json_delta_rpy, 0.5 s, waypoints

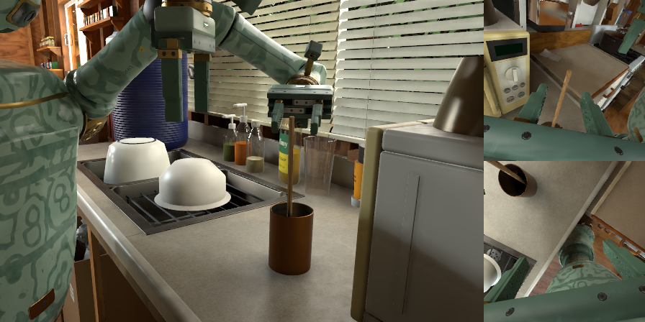R 412 13 273, 0 0 -100, 0 -100 0, 110. L 551 112 240, -5 -95 -32, -100 5 0, 49. Camera 571 -477 320, -17 96 -23, 98 18 1

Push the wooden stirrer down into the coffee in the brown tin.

{"right": {"position": {"x": -0.1, "y": 0.1, "z": -0.1}}, "left": {"position": {"x": 2.5, "y": 43.4, "z": 23.5}}}
